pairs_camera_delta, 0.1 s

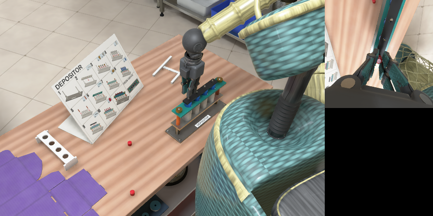R 108 -74 1291, -2 69 73, 71 52 -48, 13. Base. Camera 1106, 2 -69 -72

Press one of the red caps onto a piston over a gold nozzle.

position x=+1 y=+2 z=-1 rotation rx=-0.2 ry=+0.0 rz=-0.1 grip=-13 | base forward=+0 left=+0 turn_left=+0.0
